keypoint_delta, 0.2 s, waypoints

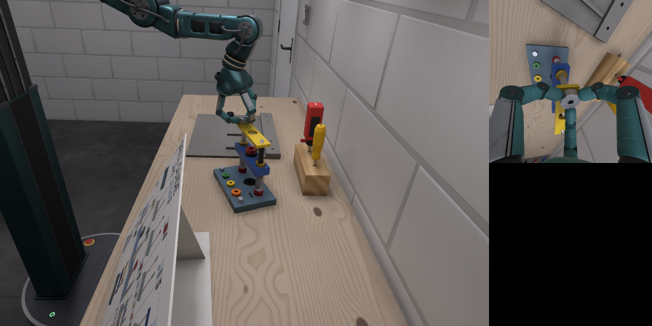R 16 363 851, 30 95 -3, 95 -30 -5, 27, tips 0 -22 136, 19 11 136, -19 11 136. Base. Camera 547, 2 51 86, 100 -4 0

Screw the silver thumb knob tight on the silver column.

R506500515508496480470505452t500503499i495497497m504497497 B500500500
